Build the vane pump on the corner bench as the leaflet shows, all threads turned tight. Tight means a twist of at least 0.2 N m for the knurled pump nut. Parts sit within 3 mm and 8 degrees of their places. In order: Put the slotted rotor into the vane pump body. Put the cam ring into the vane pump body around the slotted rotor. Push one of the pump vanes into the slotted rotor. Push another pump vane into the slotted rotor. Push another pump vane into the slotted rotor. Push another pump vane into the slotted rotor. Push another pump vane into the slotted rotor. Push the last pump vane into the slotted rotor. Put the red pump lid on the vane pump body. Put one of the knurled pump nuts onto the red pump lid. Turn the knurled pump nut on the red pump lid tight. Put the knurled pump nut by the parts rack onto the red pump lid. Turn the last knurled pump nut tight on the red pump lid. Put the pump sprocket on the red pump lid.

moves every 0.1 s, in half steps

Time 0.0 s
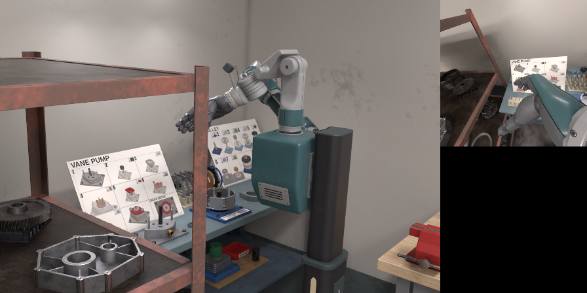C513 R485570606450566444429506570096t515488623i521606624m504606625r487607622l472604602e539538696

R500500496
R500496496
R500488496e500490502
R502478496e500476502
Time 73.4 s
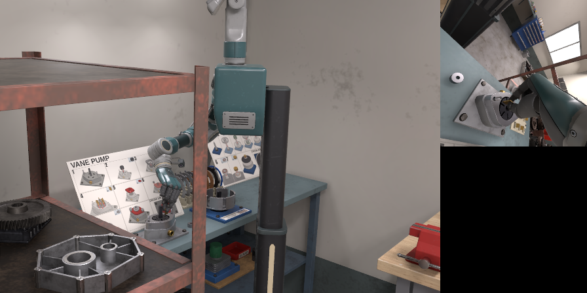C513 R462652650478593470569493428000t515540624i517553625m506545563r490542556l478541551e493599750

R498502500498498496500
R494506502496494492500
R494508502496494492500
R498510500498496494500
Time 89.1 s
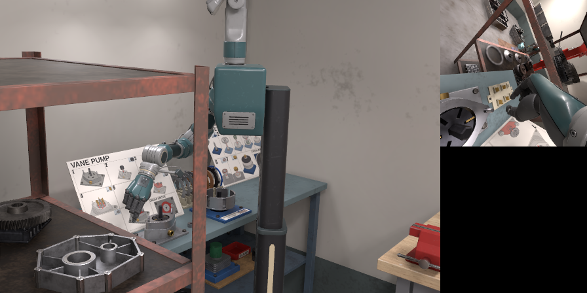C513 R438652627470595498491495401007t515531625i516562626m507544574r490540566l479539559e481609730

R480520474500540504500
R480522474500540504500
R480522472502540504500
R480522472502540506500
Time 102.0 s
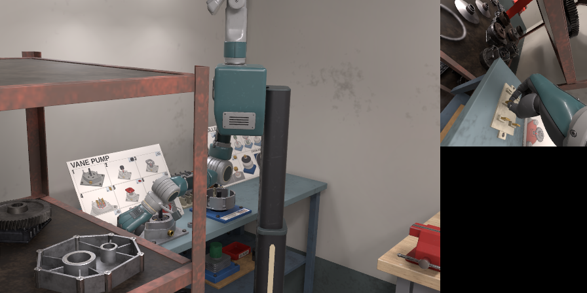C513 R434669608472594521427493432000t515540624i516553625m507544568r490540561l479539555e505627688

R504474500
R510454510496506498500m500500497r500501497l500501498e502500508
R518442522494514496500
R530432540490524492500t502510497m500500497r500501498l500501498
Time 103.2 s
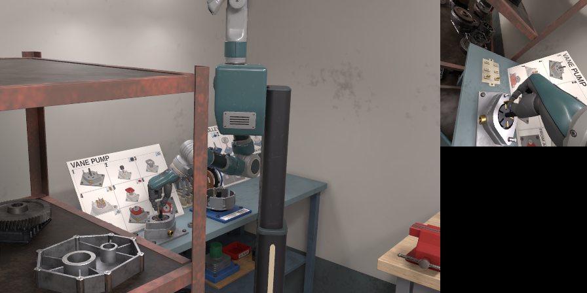C513 R457647640492599509403495474000t515540624i516553625m507545563r489542556l478541551e532625703

R516526522498512498500
R508522508
R502516502500502500500
hold
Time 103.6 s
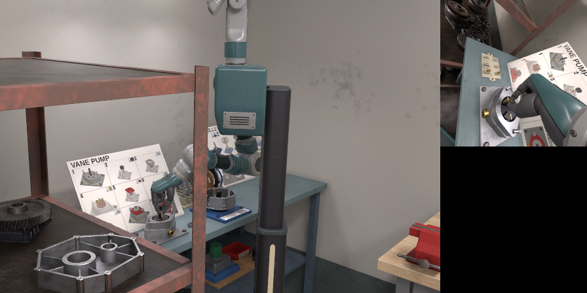C513 R458651643493599509402495479000t515540624i516553625m507545563r489542556l478541551e536623706

hold
hold
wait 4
R504504498498502502500
R506506498494506506500
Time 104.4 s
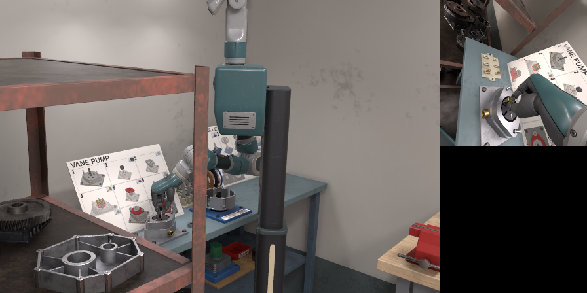C513 R458652643492599508402494480000t515540624i516553625m507545563r489542556l478541551e537623706

R508508500494506506500
R506508500496504506500
R502508498502500504500
R500506498508500504500
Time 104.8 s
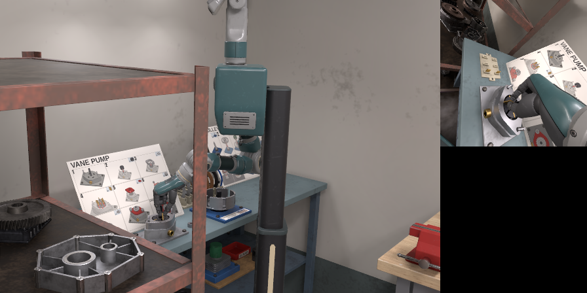C513 R459653643489599507402490482000t515540624i516553625m507545563r489542556l478541551e540622708

R498504496512500504500
R500504496516500506500
R500506496520500506500
R502508496520500506500
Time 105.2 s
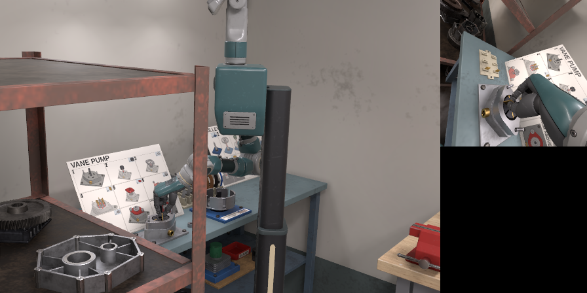C513 R459653643485597519403488481000t515541624i516553625m507545563r489542556l478541551e540623705

R502508494518500506500
R502508496514500504500
R500508498
R500506500504500500500
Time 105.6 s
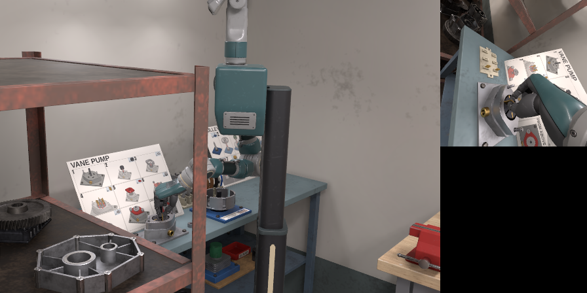C513 R459654642482595526403487480000t515541624i516554625m507545563r489542556l478541551e540623701

R500506500
hold
hold
R500500500
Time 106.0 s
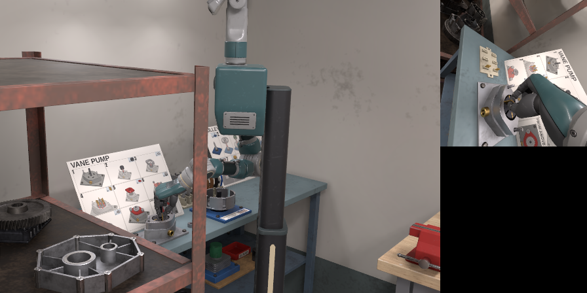C513 R459654642482595526403487480000t515541624i516554625m507545563r489542556l478541551e540623701

R500494502498500498500
R498494502486498494500e496498520
R496494504474496490500
R496498506472496490500
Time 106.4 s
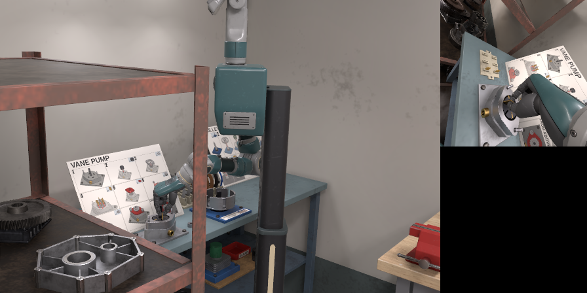C513 R459653643486598514403489479000t515540624i516553625m507545563r489542556l478541551e539623705

R498500504474496490500
R500504500
R500506498
R500506498508500504500
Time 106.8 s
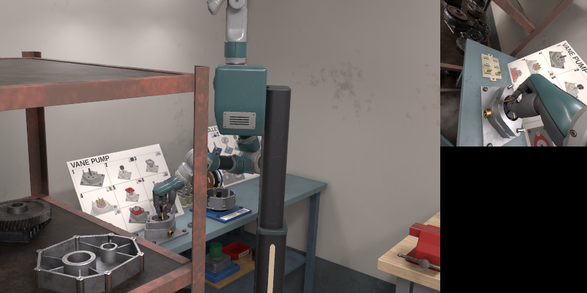C513 R459653643489599506403491479000t515540624i516553625m507545563r489542556l478541551e539622709

R500504498516500506500
R502504496520500508500
R502506494522500508500
R502506494520500506500
